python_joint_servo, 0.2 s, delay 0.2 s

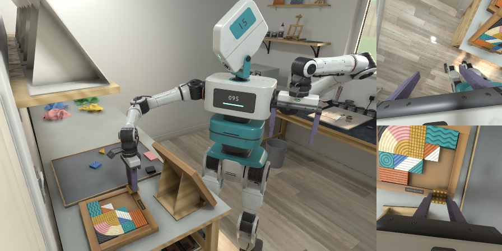R joints 70 51 -76 82 -102 87 62, 520 -337 73, 0 0 -100, -53 -85 0, 46. L joints -11 130 37 114 -46 91 -138, 340 281 382, 0 0 -100, 0 -100 0, 128. Torso joints 397. Base. Camera 1264 307 804, -82 -40 -41, -44 90 1
right.servo_j([1.219, 0.883, -1.320, 1.424, -1.785, 1.516, 1.074])
right.gripper.move(0.046)
left.servo_j([-0.200, 2.271, 0.652, 1.990, -0.799, 1.585, -2.409])
left.gripper.move(0.128)
torso.move(0.397)
base.move(0.000, 0.000, 0.000)

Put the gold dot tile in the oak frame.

right.servo_j([1.281, 0.600, -1.330, 1.070, -1.815, 1.520, 1.022])
right.gripper.move(0.036)
left.servo_j([-0.199, 2.271, 0.652, 1.991, -0.798, 1.585, -2.408])
